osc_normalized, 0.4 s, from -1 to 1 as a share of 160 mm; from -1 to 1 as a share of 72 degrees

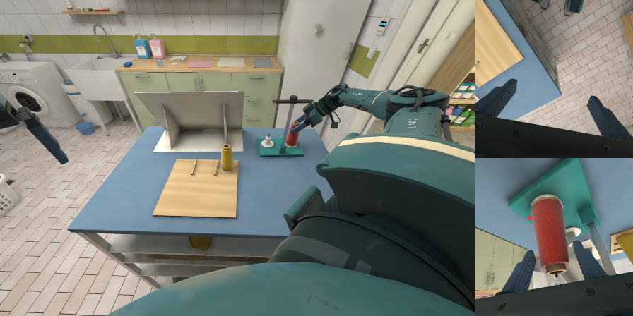R 386 -693 107, 57 29 -77, -45 89 0, 59. L 460 69 318, 0 0 -100, 0 100 0, 110. Base. Head -44 42. Camera 90 -58 510, 54 -52 -67, -69 -72 0

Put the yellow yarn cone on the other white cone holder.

[-0.019, -0.011, 0.028, 0.000, 0.000, 0.000, -0.14, 0.000, 0.000, 0.000, 0.000, 0.000, 0.000, -1.00, 0.000, 0.000, 0.000, 0.000, 0.000]
